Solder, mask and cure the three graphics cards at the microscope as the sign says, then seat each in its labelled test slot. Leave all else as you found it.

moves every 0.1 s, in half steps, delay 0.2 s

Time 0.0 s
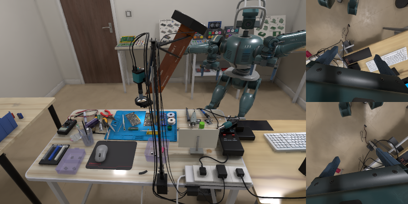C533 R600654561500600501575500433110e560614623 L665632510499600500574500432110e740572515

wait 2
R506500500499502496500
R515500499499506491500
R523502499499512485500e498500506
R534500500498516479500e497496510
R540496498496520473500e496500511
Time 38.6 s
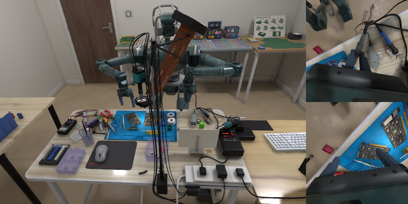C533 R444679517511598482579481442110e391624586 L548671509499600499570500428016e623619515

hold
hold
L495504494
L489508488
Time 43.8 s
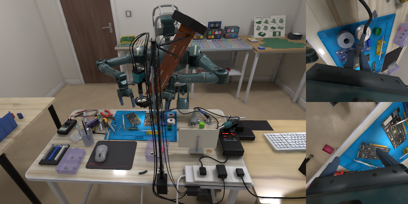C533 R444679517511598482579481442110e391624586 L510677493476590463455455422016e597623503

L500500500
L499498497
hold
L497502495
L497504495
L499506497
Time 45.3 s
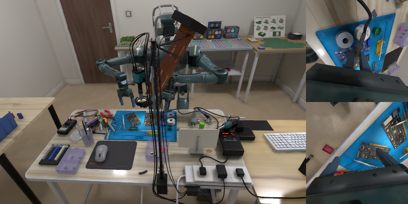C533 R444679517511598482579481442110e391625586 L509677492476590463455456422016e596623502

L497500495
L497504497
L498506499e496494499
L500508500
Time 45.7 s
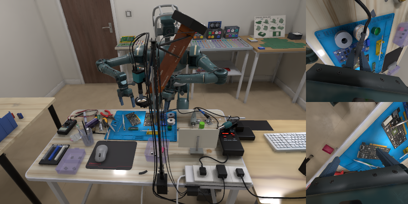C533 R444679517511598482579481442110e391624586 L508677492477590463455456422016e596623502

hold
hold
hold
hold
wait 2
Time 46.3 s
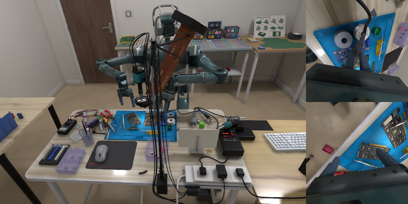C533 R444679517511598482579481442110e391624586 L508678492476590463455456422016e596622502

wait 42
L504496501
L507486504
L512474502
L518468497
L531464489502498501500
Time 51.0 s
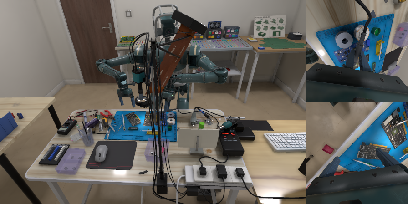C533 R443679517511598482579481442110e391624586 L510675492477590463454456423016e597621502

L541466484504494501500
L544476495508480502500
L543486510512466502500
L542492520516456501500
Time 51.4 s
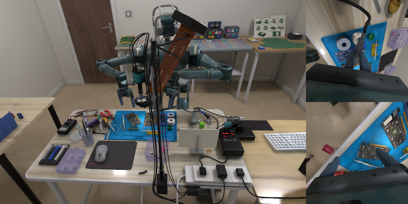C533 R444679517511598482579481442110e391624586 L518668490479591464461458418016e605618505

L543498524518452502500
L541500528518450502500
L541498528518450502500
L541498528518450502500e520496509
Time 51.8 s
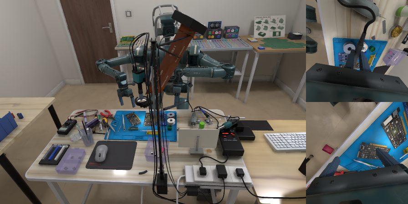C533 R444679517511598482579481442110e391624586 L528667495489595471493470405016e609618507

Re500500500 L541498528518450502500e524494512
L539498529518450504500e527498515
L539498529520450504500
L539498529520450502500
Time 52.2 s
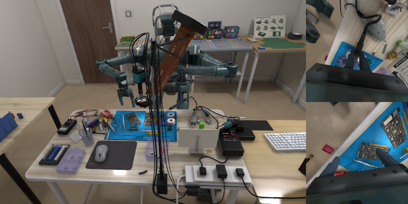C533 R443679517511598482579481442110e391625586 L537667501497598482531484406016e614617509

L538500527518452502500
L532506525516458503500
L524516518512466502500
L509528505508480501500
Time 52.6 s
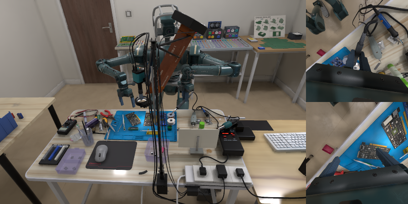C533 R444679517511598482579481442110e391624586 L545667507499600495562497422016e621618514

L495534494
L488524490
L488508490
L494500494
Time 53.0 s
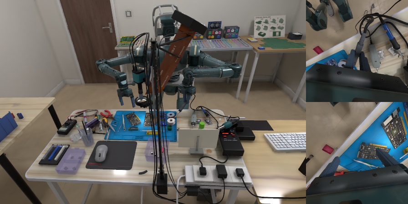C533 R444679517511598482579481442110e391624586 L545673507499600499569500428016e621621514

L497500495
hold
hold
hold
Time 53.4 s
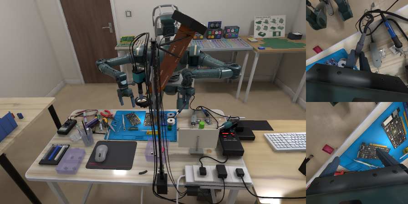C533 R444679517511598482579481442110e391624586 L544673506499600499569500428016e620621513

hold
L498500499
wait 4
L499500497
hold
hold
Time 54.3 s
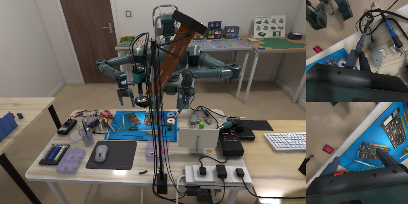C533 R444679517511598482579481442110e391624586 L544673506499600499569500428016e619621513

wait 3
L503498503
L506494506
L510484509
L510476509498502499500
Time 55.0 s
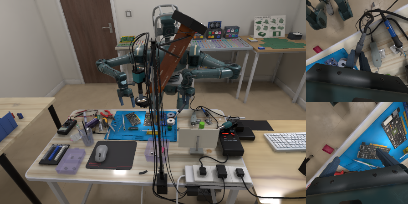C533 R444679517511598482579481442110e391624586 L545672507499600499569500428016e620621513

L501472503494512500500
L489476494492524499500
L476486484488536498500e478488483
L466496475484544497500e469488480
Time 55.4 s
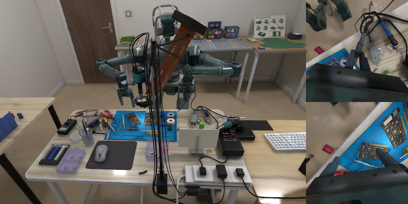C533 R444679517511598482579481442110e391624586 L545667507499600495562497421016e620618513

L463502471482548498500
L461504471481548500500
L461504471482548498500
L460502473482550498500
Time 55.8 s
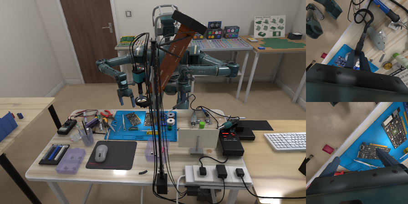C533 R444679517511598482579481442110e391625586 L537667501496598483531485406016e614617509

L459502472482550498500
L460502473482548498500
L460502473482548498500
L460502475482548498500e485496493
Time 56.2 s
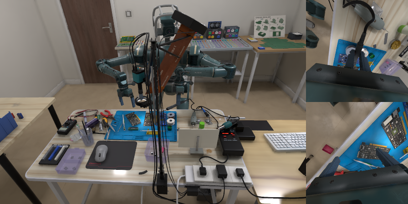C533 R444679517511598482579481442110e391625586 L528667495490595472494471405016e608618506

L459504477484546499500e487496494
L460506481484542499500
L463512492487532500500
L464516501492520499500
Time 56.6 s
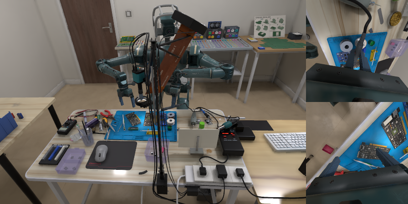C533 R444679517511598482579481442110e391625586 L519668490480591464462459417016e605618505

L468522509496510499500
L472524514
L481520515
L487512508499500502500
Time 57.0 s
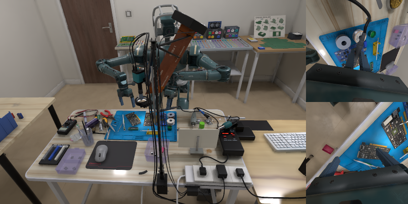C533 R444679517511598482579481442110e391625586 L512673492477590463454457423016e599620503

L494506505
hold
hold
hold
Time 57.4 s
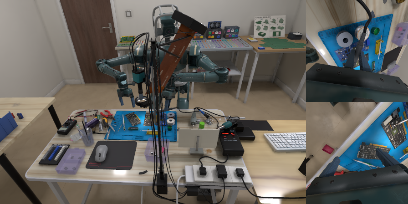C533 R444679517511598482579481442110e391625586 L510675493477590463454456423016e597621502

hold
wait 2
L501502498
L503506497
L506512495501500498500
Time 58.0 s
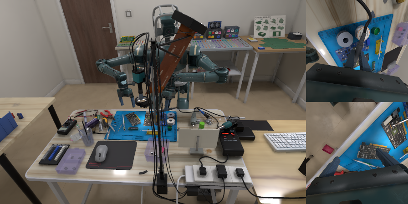C533 R444679517511598482579481442110e391625586 L510675493476590463454456423016e597622502

L506514495
L503512497
L503508499
hold
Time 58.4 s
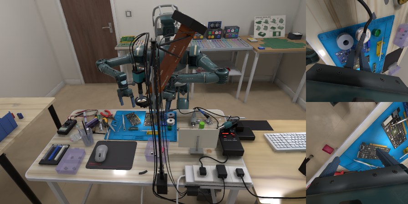C533 R444679517511598482579481442110e391625586 L511677492477590463454457423016e598623503

hold
L500502500
hold
hold
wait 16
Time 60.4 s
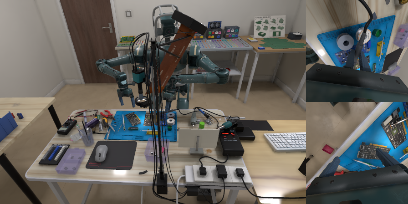C533 R444679517511598482579481442110e391625586 L511678492476590463454456422016e598623503

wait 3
L500494500
L502484501
L508470494
L518462489499498502500
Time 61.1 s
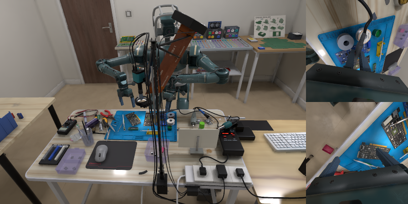C533 R444679517511598482579481442110e391625586 L511676492477590463454457422016e598622503

L531462489502492501500
L539466489506486502500
L541478503510472501500
L543490518515458500500e515490505
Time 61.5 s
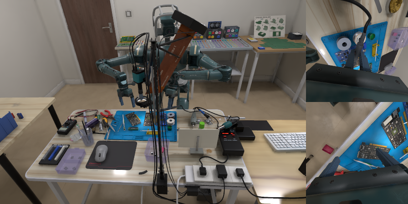C533 R444679517511598482579481442110e391625586 L517668490479591464459458419016e604618505

L543496524518450502500e513492504
L542498526520448504500e517496505
L541500528518450504500
L541500530518450502500
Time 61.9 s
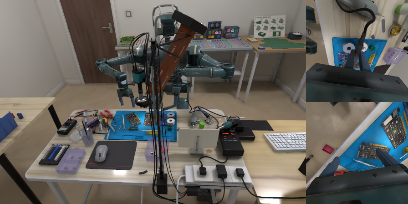C533 R443679517511598482579481442110e391624586 L527667495489595470492469405016e608617506

L541498530520450502500
L540498527520450502500
L540498527518450502500
L539498529518450502500
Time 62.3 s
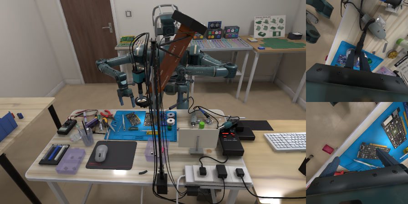C533 R444679517511598482579481442110e391624586 L536666501496598482529484406016e613618509

L537498529518450504500
L534502525516452503500
L524518516512466502500
L511532506508480501500
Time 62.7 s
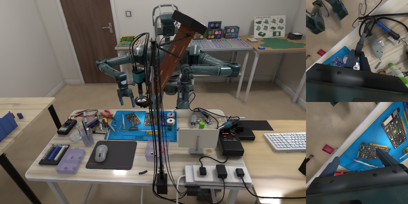C533 R444679517511598482579481442110e391624586 L544666507499600495563497422016e620619513

L497532495e496508499
L487524488e488504492
L488514490
L494504494
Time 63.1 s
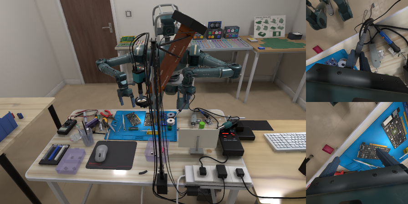C533 R444679517511598482579481442110e391624586 L544673507499600499569500428016e620621513

L497498497
hold
hold
L498500499
hold
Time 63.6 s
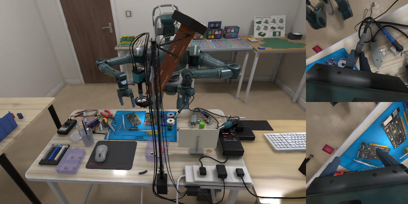C533 R444679517511598482579481442110e391624586 L544673506499600499569500428016e619621513

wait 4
L499500497
hold
L500500500
hold
